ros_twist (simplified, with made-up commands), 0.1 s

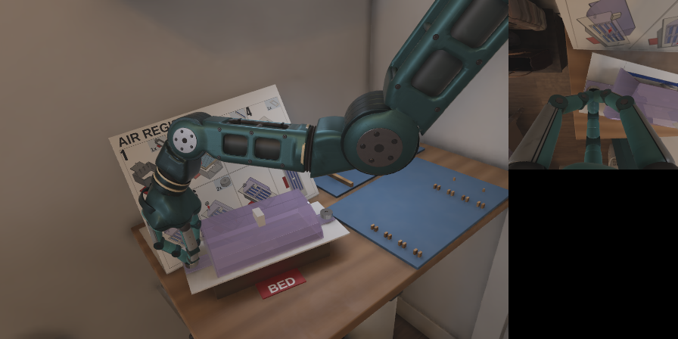R 365 400 82, 0 -5 -100, -29 -96 5, 0, tips 0 -6 151, 5 3 152, -5 3 151. Base. Camera -157 422 525, 83 -27 -49, -37 -92 -12

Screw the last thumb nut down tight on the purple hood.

twist: {linear: {x: -0.003, y: 0.000, z: 0.059}, angular: {x: 0.00, y: 0.00, z: 0.00}}
gripper: {position: 0.039}
thumb: {thumb_x: 0.000, thumb_y: -0.007, thumb_z: 0.016}
index: {index_x: 0.000, index_y: 0.000, index_z: 0.017}
middle: {middle_x: 0.002, middle_y: -0.001, middle_z: 0.015}
cmd_vel: {linear: {x: 0.000, y: 0.000}, angular: {z: 0.00}}
